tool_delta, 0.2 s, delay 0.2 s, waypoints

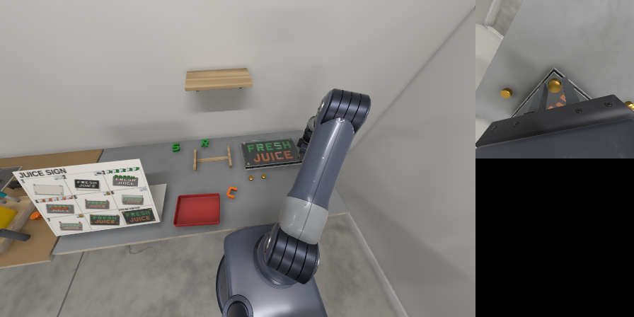R 354 691 551, 1 100 0, -43 0 -91, 32. Base. Head -8 52. Camera 749, 0 79 61, 100 0 0

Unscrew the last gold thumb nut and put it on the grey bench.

R500500500500499603500 E500500
